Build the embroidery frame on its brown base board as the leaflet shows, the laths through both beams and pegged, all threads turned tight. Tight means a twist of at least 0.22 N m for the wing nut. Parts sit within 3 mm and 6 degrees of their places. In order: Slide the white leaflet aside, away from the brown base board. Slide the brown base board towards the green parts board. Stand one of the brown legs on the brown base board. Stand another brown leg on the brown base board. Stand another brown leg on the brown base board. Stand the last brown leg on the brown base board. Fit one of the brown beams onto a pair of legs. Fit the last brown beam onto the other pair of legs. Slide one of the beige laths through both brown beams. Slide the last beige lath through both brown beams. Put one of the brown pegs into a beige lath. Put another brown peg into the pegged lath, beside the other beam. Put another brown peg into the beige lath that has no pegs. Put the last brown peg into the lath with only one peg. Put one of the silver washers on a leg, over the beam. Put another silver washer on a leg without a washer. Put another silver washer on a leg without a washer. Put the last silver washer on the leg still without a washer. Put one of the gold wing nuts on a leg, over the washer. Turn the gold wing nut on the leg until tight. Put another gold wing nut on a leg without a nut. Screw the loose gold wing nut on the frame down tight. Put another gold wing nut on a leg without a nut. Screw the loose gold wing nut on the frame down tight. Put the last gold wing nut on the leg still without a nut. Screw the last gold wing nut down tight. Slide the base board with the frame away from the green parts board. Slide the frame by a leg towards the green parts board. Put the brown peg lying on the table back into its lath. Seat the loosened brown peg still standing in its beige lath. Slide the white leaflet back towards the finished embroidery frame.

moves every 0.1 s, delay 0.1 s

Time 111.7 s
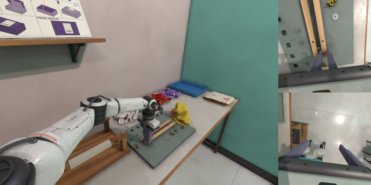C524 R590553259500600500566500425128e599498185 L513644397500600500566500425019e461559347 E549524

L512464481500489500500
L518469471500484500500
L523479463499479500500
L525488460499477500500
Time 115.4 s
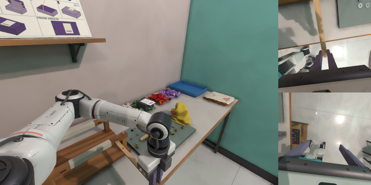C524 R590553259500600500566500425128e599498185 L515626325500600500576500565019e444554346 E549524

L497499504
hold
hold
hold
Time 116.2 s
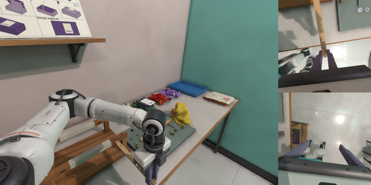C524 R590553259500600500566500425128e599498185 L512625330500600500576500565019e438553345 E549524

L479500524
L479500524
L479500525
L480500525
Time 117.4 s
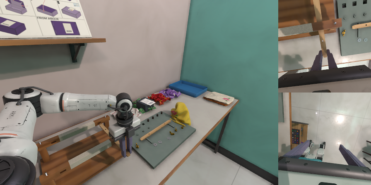C524 R590553259500600500566500425128e599498185 L486626359500600500576500565019e416547336 E549524

L500500501
hold
hold
L499500502
L497500503
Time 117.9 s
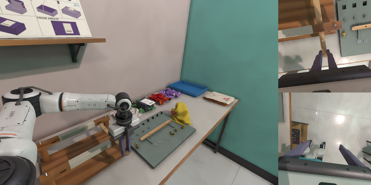C524 R590553259500600500566500425128e599498185 L486626360500600500576500565019e415547336 E549524

L496500504
L496500504
L497500504
L497500504
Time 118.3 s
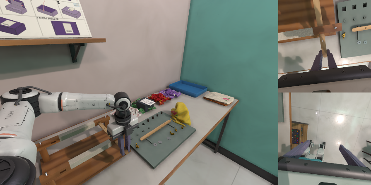C524 R590553259500600500566500425128e599498185 L484626361500600500576500565019e415547335 E549524

L496500505
L496500505
L496500504
L496500504
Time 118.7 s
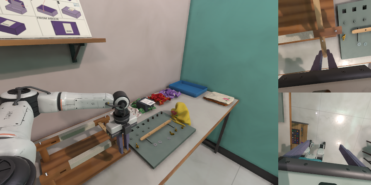C524 R590553259500600500566500425128e599498185 L482626364500600500576500565019e414547335 E549524

L497500504
L497500504
L496500504
L496500504
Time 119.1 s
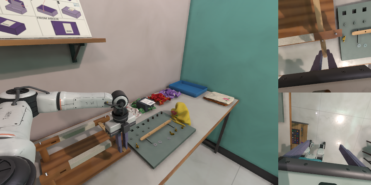C524 R590553259500600500566500425128e599498185 L481626366500600500576500565019e413547334 E549524

L497500504
L497500504
L496500504
L496500504
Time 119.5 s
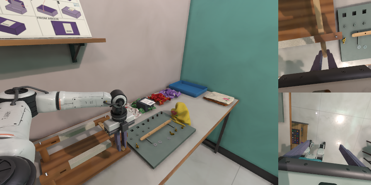C524 R590553259500600500566500425128e599498185 L480626367500600500576500565019e413547334 E549524

L496500505
L496500505
L496500504
L496500504
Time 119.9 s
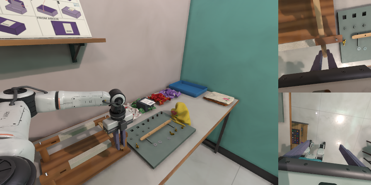C524 R590553259500600500566500425128e599498185 L478626369500600500576500565019e413546334 E549524

L497500504
L497500504
L496500504
L496500504
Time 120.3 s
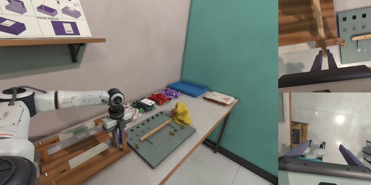C524 R590553259500600500566500425128e599498185 L476626371500600500576500565019e412546334 E549524

L497500505
L497500504
L498500502
hold
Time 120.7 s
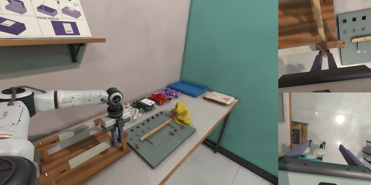C524 R590553259500600500566500425128e599498185 L475626373500600500576500565019e412546333 E549524

hold
hold
L500500500500500500515
hold
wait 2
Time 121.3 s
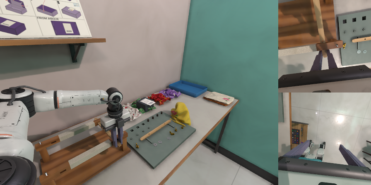C524 R590553259500600500566500425128e599498185 L475626373500600500576500565022e412546333 E549524

hold
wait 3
L500493500
L502485500500501500497
L510480501500507500500
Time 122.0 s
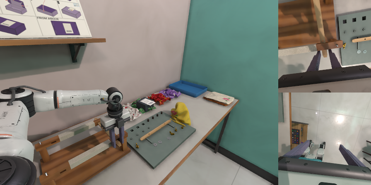C524 R590553259500600500566500425128e599498185 L474624373500600500576500565034e412546333 E549524

L520480501500515500500
L533490502500524500500e523502517
L543504504500533500500
L543512510500536500500
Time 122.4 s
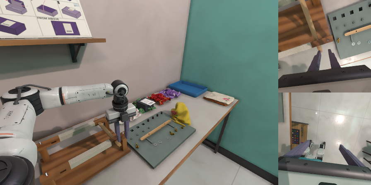C524 R590553259500600500566500425128e599498185 L486618374500600500592500540031e422547340 E549524

L537517515500537500500
L530517523501537499500
L523517530501537499500
L516518536501537500500
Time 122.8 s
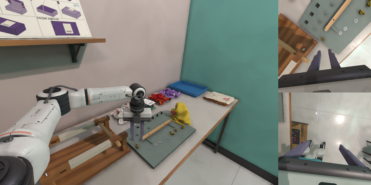C524 R590553259500600500566500425128e599498185 L501625382500600499599500484031e438552346 E549524

L512518540501536500500
L508516541501534500500
L505514539501531499500
L502510529501521499500
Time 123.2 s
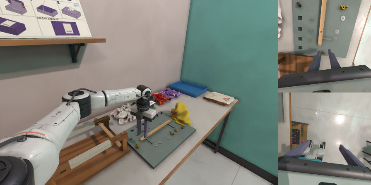C524 R590553259500600500566500425128e599498185 L506632399500600499577500436031e455555347 E549524

L500505517501512500500
L500502508
L500500503502501500500
L499500501
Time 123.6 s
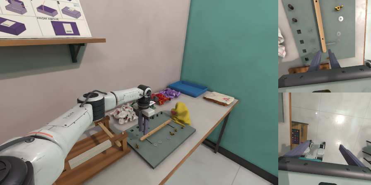C524 R590553259500600500566500425128e599498185 L507634405500600499565499424031e461556347 E549524

hold
L499502501
L500507501
L501514501
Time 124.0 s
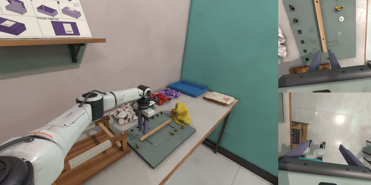C524 R590553259500600500566500425128e599498185 L507635405500600500565500424031e460556347 E549524

L500520501
L500522501499499500500
L501520501
L501517500
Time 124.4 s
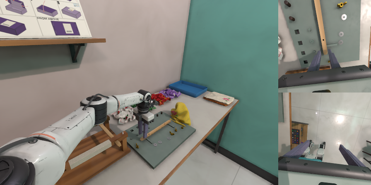C524 R590553259500600500566500425128e599498185 L507644406500600499566500425031e465561346 E549524

L500512500
L500507500
hold
L500500500
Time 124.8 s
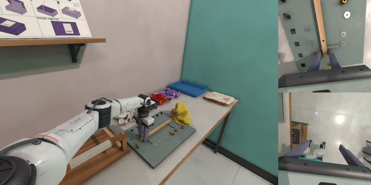C524 R590553259500600500566500425128e599498185 L507648406500600499566500425031e466562346 E549524

hold
hold
L500500500500500500469
hold
hold
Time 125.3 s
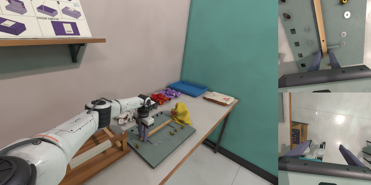C524 R590553259500600500566500425128e599498185 L507648406500600499566500425031e466562346 E549524

hold
hold
hold
L500492500
L501483498500499500500
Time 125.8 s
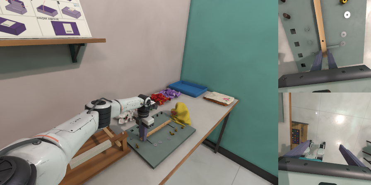C524 R590553259500600500566500425128e599498185 L507648406500600499566500425019e466562346 E549524

L504475487500493500500
L508472475500486500500e471482504
L510475466500481500500e471484502
L512481460499478500500
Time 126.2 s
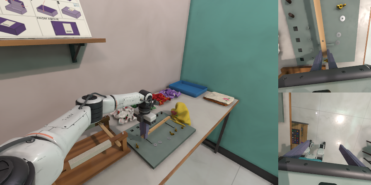C524 R590553259500600500566500425128e599498185 L509637398500600501576501435019e454555347 E549524

L513485458499477499500
L513487458499477500500
L513489458499477500500
L514490458499476500500
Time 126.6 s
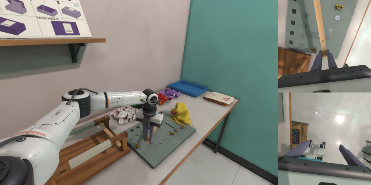C524 R590553259500600500566500425128e599498185 L514631382500600501592500461019e448553347 E549524

L514491459499476500500
L514491459499477500500
L513491458499477500500
L513490458499477500500
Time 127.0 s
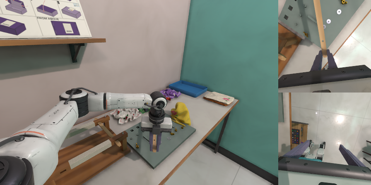C524 R590553259500600500566500425128e599498185 L520627364500600501600500496019e447553347 E549524

L513490459499477500500
L514490459499477500500
L514491459499477500500e514496502
L513491460499477500500e517498501
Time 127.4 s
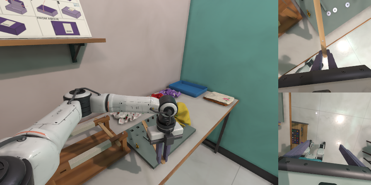C524 R590553259500600500566500425128e599498185 L527621343500600500594500535019e453552348 E549524

L512491463499479500500e518501500
L510493467500482500500e517500500
L507496477500487500500e513499500
L504497487499492500500
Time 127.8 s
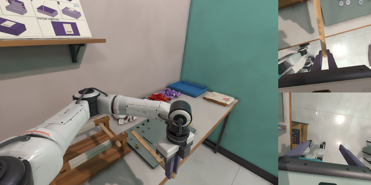C524 R590553259500600500566500425128e599498185 L532618328500600500579500561019e460553348 E549524

L502498494
L500499499500499500500
hold
hold
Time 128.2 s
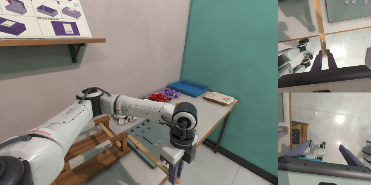C524 R590553259500600500566500425128e599498185 L533618325500600500576500565019e461552348 E549524

hold
B494500500
B483500500
B471500500
L498499498 B460500500
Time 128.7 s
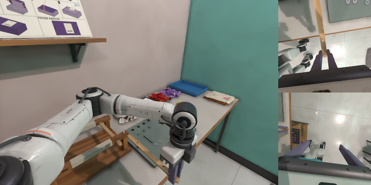C524 R590553259500600500566500425128e599498185 L532618325500600499576501565019e460552347 E549524

B451500499
B445500499
B440500500
B437500500
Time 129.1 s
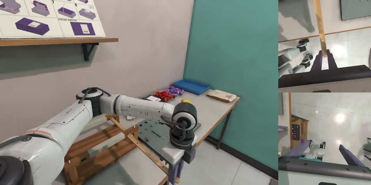C524 R590553259500600500566500425128e597498183 L532618325500600500576500565019e458552345 E549524

B436500500
B439500499
B443500499
B449500500
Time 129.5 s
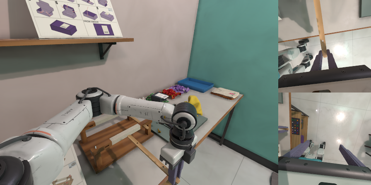C524 R590553259500600500566500425128e600498186 L533618326501600500576500565019e461552348 E549524

B457500500
B467500500
B478500500
B490500500
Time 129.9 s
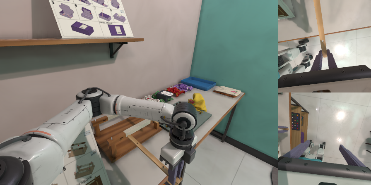C524 R590553259500600500566500425128e600498186 L533618326501600500576500565019e461553348 E549524

hold
hold
hold
hold
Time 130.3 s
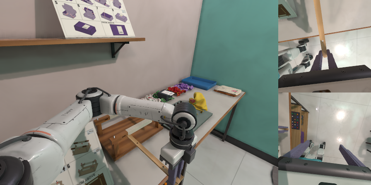C524 R590553259500600500566500425128e599498185 L532618325500600500576500565019e460552348 E549524

hold
hold
Re498504501 L500506500
L498513500
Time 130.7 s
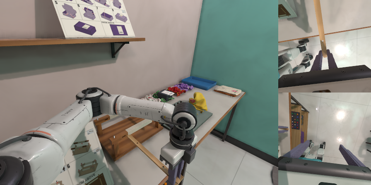C524 R590553259500600500566500425128e599498185 L532618325500600500576500565019e460552348 E549524

L496517502
L494516505
L492512508
L491506510
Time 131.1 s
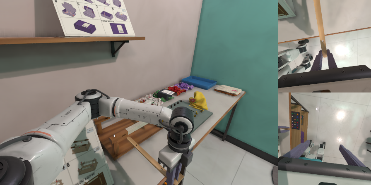C524 R590551259500600500566500425128e599497185 L530624327500600499576500565019e457555348 E549524

L492502509
L493501508
L496500505
hold
